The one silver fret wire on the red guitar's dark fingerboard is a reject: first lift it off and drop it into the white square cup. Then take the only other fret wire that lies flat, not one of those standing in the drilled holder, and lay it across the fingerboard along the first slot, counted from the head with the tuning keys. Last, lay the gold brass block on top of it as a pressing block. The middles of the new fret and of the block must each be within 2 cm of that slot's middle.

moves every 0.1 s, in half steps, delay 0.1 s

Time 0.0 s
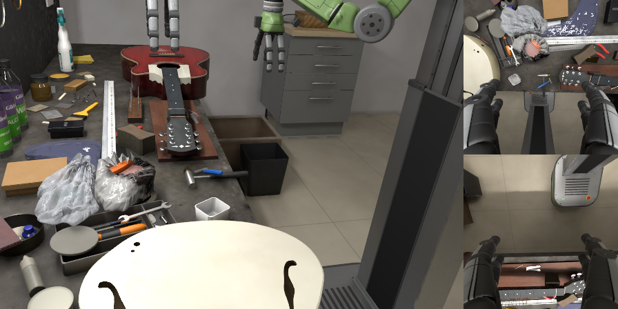C526 R534568556500600500523500403126t518426647i518574647m482574647r482426647e600530525 L470535450500600500477500597126t518574647i518426647m482426647r482574647e545488441

R502498498 L502498498
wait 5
L504498499
hold
hold
R500498498 L503498496
R485498491t500506500i500494500m500494500r500506500 L505498483500496500500
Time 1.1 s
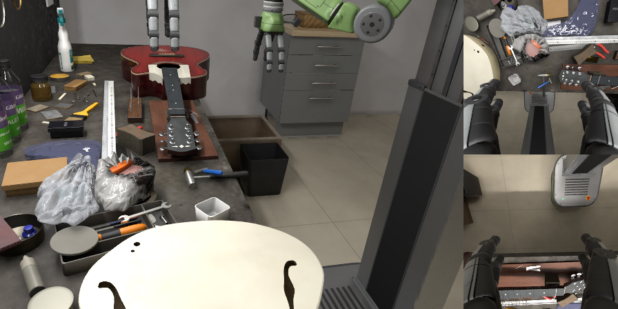C526 R534568556500600500523500403126t518426647i518574647m482574647r482426647e600530525 L470535450500600500477500597126t518574647i518426647m482426647r482574647e545488441

R467496482t500512500i500489500m500489500r500511500 L507500463500492500500
R443492469i500489500m500489500r500511500 L510500437500488500500
R424488459t500509499i500489499m500489499r500511499 L511498417500484500500
R409486451500502502500t500506500i500489500m500489500r500511500 L514498401500482500500
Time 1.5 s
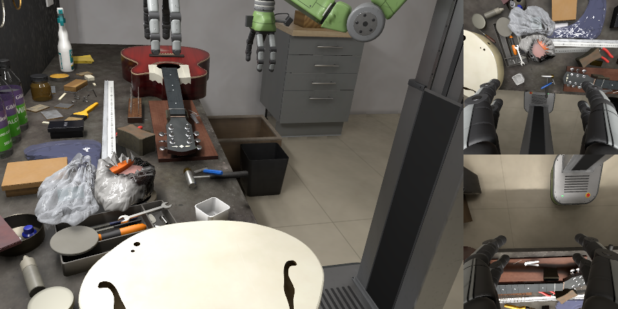C526 R523567551501600500523500403107t518438647i518561647m482561647r482439647e592530528 L471535439500600500470500595126t518574647i518426647m482426647r482574647e546489435

R402484447t500506500i500489500m500489500r500511500 L516500391500480500500
R400482447500502502500t500506500i500488500m500488500r500512500 L521500388500478500500
R400480447t500507500i500489499m500489499r500511499 L524498391500478500500
R400478447500502502500t500507500i500489494m500489494r500511494 L530498392500478500500
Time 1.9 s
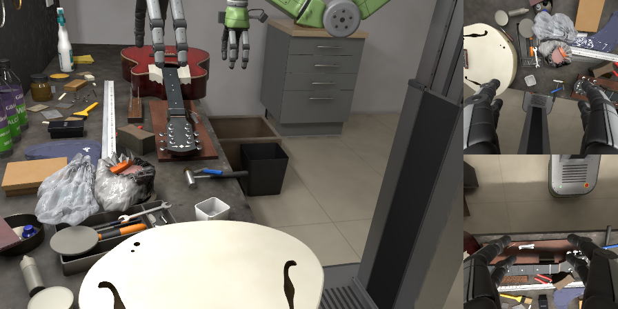C526 R502564540501600500521500402085t518446647i518547647m482547647r482453647e574528531 L474536417500600500456500590126t518574647i518426647m482426647r482574647e549491425

R400476447t500508500i500488489m500488489r500512489 L532498392498478500500
R400474449500502502500t500508499i500487485m500487485r500513485 L538498393498476500500
R402474449t500509495i500489489m500489489r500511489 L542498396500476500500
R413474455t500509492i500491494m500491494r500509494 L545498399500478500500
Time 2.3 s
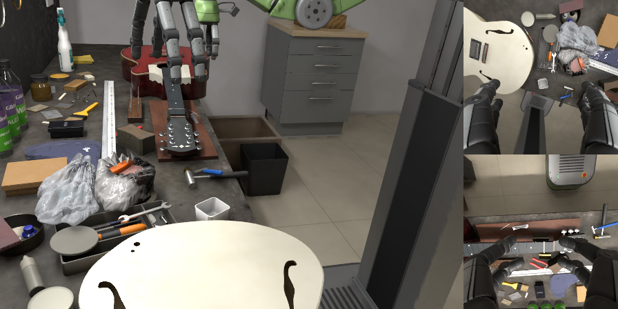C526 R482559530501600501520500402059t518456645i518531633m482531633r482469633e554523529 L481535395499600500442500581126t518574647i518426647m482426647r482574647e554492415

R426476462500502502500t500510488i500497498m500497498r500503498 L549500401500478498500
R446482472t500512488i500497499m500497499r500503499 L555498402498478498500
R463486481t500510492 L560498405498476500500
R479492490t500506498 L564498408498476500500
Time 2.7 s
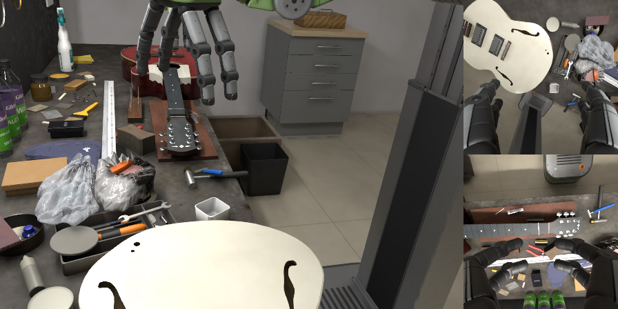C526 R469556523501600501519500402041t518470632i518527630m482527630r482473630e542518526 L491536375500600500429500571126t518574647i518426647m482426647r482574647e560493406

R491492496t500499504i500491497m500491497r500509497 L565498410500478500500
R498496500t500493503i500499500m500499500r500501500 L565498410500478500500
Rt500501498 L567500411500476498500
Rt500502496 L567498413498476498500
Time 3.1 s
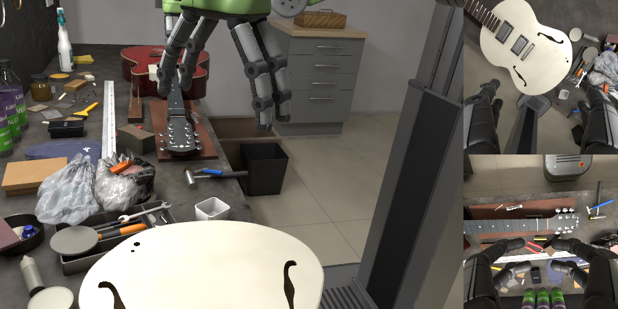C526 R467555522500600500519500402040t518468634i518524630m482524630r482476630e540518526 L504536356500600500419500558126t518574647i518426647m482426647r482574647e566493398

L568498417498478500500
Rt500502499 L563498426498480500500
Rt500503499 L554498441500482500500
Rt500502500 L538498458500488500500
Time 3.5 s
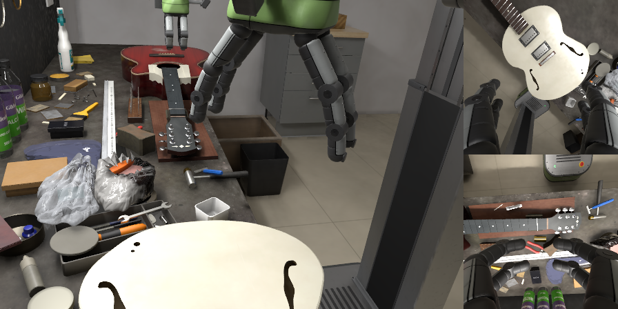C526 R467555522500600500519500402037t518473631i518525630m482525630r482475630e540518526 L517536341500600500411500546126t518574647i518426647m482426647r482574647e572493391

L525498472498492500500
L515496483498496500500
L512498492
L507498497500498500500
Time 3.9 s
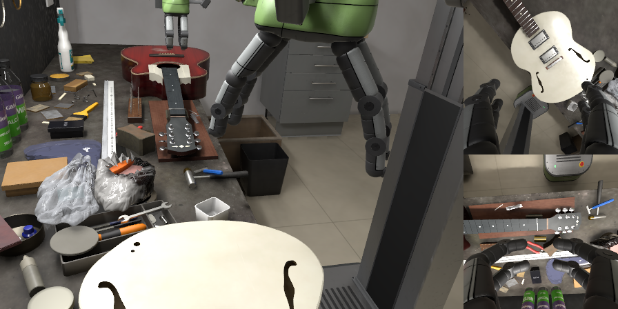C526 R467555522500600500519500402036t518474631i518525630m482525630r482475630e540518526 L520535336500600500409500542126t518574647i518426647m482426647r482574647e573493389

hold
hold
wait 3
R504498503 L503496505
L505496505
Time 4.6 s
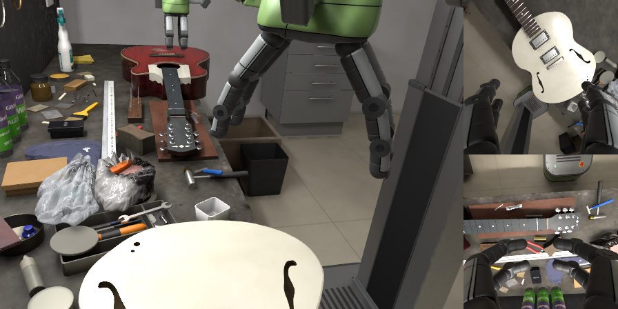C526 R467555522500600500519500402036t518474631i518525630m482525630r482475630e540518526 L520536336500600500409500542126t518574647i518426647m482426647r482574647e573493389

hold
R504498503
hold
R504498503
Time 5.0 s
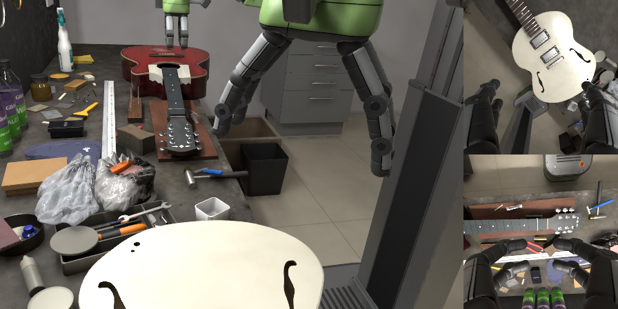C526 R467555522500600500519500402036t518474631i518525630m482525630r482475630e540518526 L521535336500600500409500542126t518574647i518426647m482426647r482574647e573493389

R504502503 L502502502
R502514502e498516500 L502514502e496516499
R502532502e496534499 L501532504e496532499
R502548500e498546500 L502548502e496548499
R502556500e500552500 L502554502e498552500
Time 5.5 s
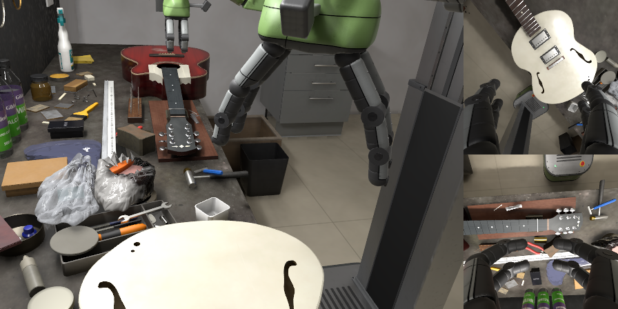C526 R467560522500600500519500402036t518474631i518525630m482525630r482475630e540524526 L521540336500600500409500542126t518574647i518426647m482426647r482574647e573499389

R502554500e498552500 L502552500e498552500
R502546502e498548500 L504548503e498548500
R504542503e498544500 L504542503e496544499
R504534503e498540500 L504534503e496540499
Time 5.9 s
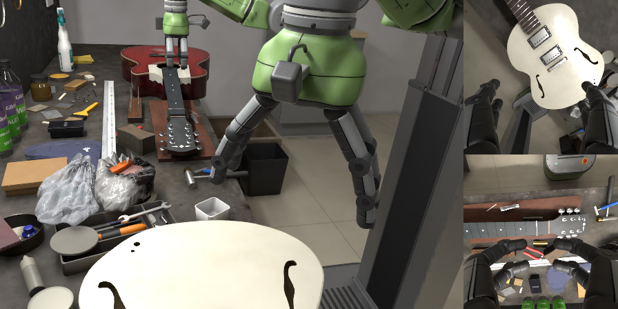C526 R467571522500600501519500402036t518474631i518525630m482525630r482475630e541534526 L521551336500600500409500542126t518574647i518426647m482426647r482574647e574509389

R504524503e496530499 L502522502e494530497
hold
hold
L504498503
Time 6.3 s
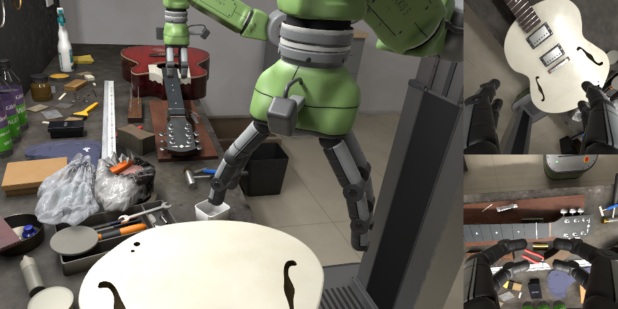C526 R467575522500600501519500402036t518474631i518525630m482525630r482475630e540538526 L520555336500600500409500542126t518574647i518426647m482426647r482574647e573513389

hold
R502498500
R502504502t500505500i500495500m500495500r500505500
R503520505t500510500
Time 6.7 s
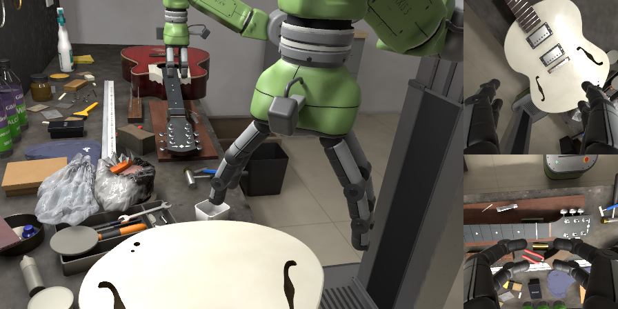C526 R467575522500600500519500402036t518474631i518525630m482525630r482475630e540538526 L521555336500600500409500542126t518574647i518426647m482426647r482574647e573513389

R502540509t500507500
R504558511498500502500t500502500i500495500m500495500r500505500
R504570513t500501500i500495500m500495500r500505500
R506578513
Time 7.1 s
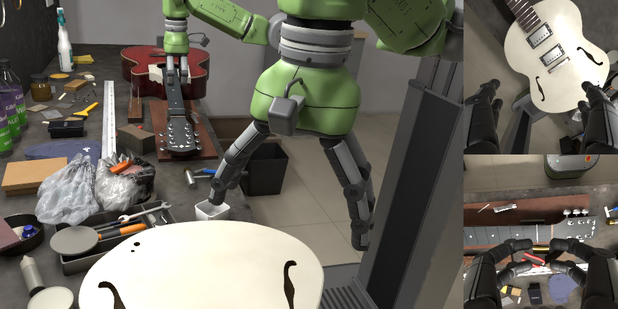C526 R468584524500600500519500402023t518481631i518520630m482520630r482480630e543543527 L521555336500600500409500542126t518574647i518426647m482426647r482574647e573513389

R504572513t500503500
R502558509t500500499i500498499m500498499r500502499
R503542505t500503498i500493497m500493497r500507497
R504530503t500499500i500499500m500499500r500501500
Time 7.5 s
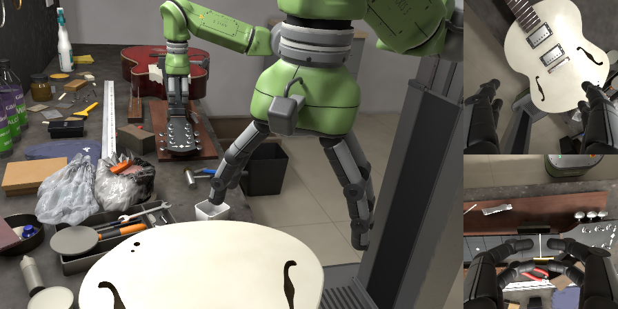C526 R468598526500600499519499402018t518483630i518516630m482516630r482484630e545546527 L521555336500600500409500542126t518574647i518426647m482426647r482574647e573513389

R502518502t500503498i500495498m500495498r500505498
Rt500500501i500503502m500503502r500497502
R502502500
Rt500499503
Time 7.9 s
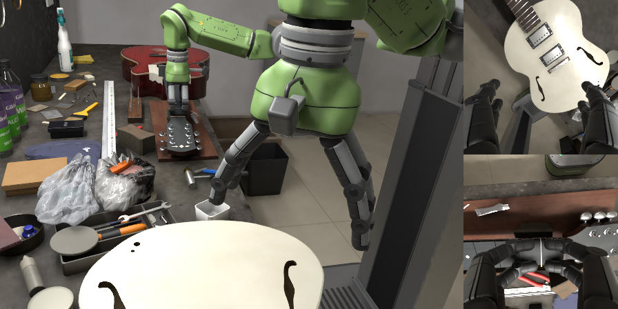C526 R468601526500600500519500402013t518485629i518513629m482513629r482487629e545547527 L521555336500600500409500542126t518574647i518426647m482426647r482574647e573513389

Rr500497502
Rt500504501i500495500m500495500r500503501
Rt500505501i500495500m500495500r500504501
hold
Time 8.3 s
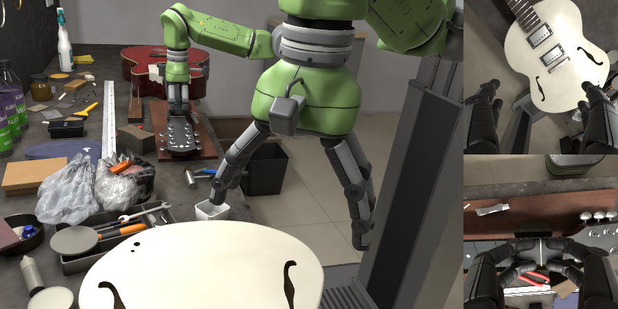C526 R468601526499600500519500402009t518488630i518512630m482512630r482487630e545547527 L521555336500600500409500542126t518574647i518426647m482426647r482574647e573513389

Rt500503501i500495500m500495500r500504501
Rt500503501i500495500m500495500r500504501
Ri500495500m500495500r500504500
Rt500503500i500495500m500495500r500505500
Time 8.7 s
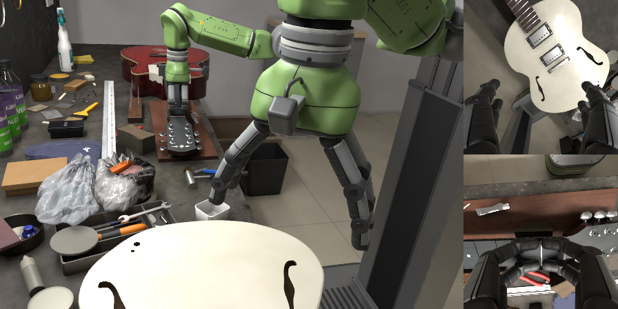C526 R468601526499600500519500402000t518492630i518507631m482507631r482492630e545547527 L521555336500600500409500542126t518574647i518426647m482426647r482574647e573513389

Rt500503500
Rt500504500
Rt500500499i500498498m500497498r500502498
Ri500497498r500502498
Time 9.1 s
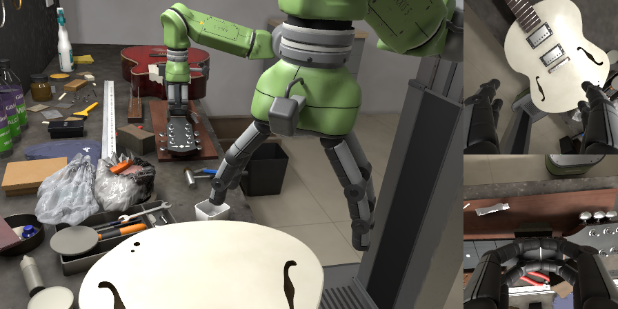C526 R468601526499600500519500402000t518493631i518506631m482506631r482493631e545547527 L521555336500600500409500542126t518574647i518426647m482426647r482574647e573513389

Rt500501499i500496498m500496498r500504498
Rr500504499
hold
hold
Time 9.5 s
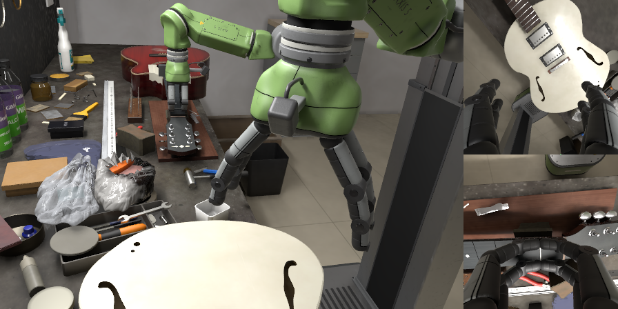C526 R468601526499600500519500402000t518493630i518506631m482506631r482493630e545547527 L521555336500600500409500542126t518574647i518426647m482426647r482574647e573513389

R504494503
R504484503
R502468502
R502458500
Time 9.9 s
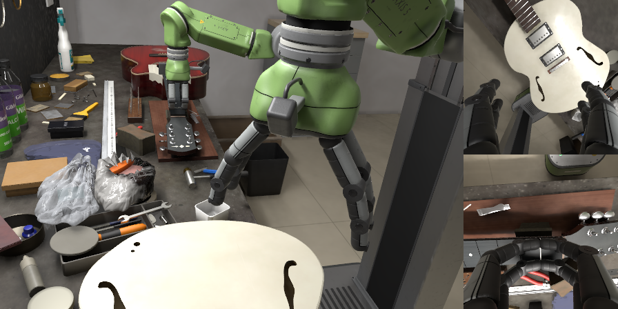C526 R468598526500600500519500402000t518493630i518505631m482506631r482493631e545547527 L520555336500600500409500542126t518574647i518426647m482426647r482574647e573513389

R502456500
R502464500
R502478502
hold
